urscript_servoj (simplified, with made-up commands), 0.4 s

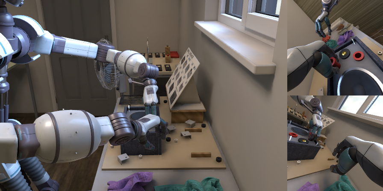R joints 71 71 -76 106 114 -18 -41, 679 -261 1036, 31 34 -89, 59 66 46, 40, tips 21 27 153, 33 88 155, 9 88 155. L joints 78 40 -79 97 94 -48 -37, 663 1 990, 8 -12 -99, -11 99 -13, 19, tips 21 -37 152, 35 -76 154, 9 -76 153. Torso joints 551. Base. Camera 657 -1186 1588, -2 93 -37, 100 1 -3
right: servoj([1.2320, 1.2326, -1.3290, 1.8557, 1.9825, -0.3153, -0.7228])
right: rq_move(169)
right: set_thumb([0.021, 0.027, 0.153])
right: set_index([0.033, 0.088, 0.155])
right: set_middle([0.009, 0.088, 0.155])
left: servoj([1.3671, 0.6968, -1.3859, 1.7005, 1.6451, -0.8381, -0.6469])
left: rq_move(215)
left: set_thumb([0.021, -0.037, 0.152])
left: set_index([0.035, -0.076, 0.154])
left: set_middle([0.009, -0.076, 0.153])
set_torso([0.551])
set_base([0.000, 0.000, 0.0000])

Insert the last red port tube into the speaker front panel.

right: servoj([1.2331, 1.2300, -1.3275, 1.8517, 1.9843, -0.3178, -0.7243])
left: servoj([1.3557, 0.6904, -1.3890, 1.6865, 1.6376, -0.8315, -0.6588])
left: rq_move(246)
left: set_thumb([0.022, -0.062, 0.143])
left: set_index([0.032, -0.062, 0.149])
left: set_middle([0.008, -0.065, 0.148])
set_base([0.000, 0.000, -0.0003])
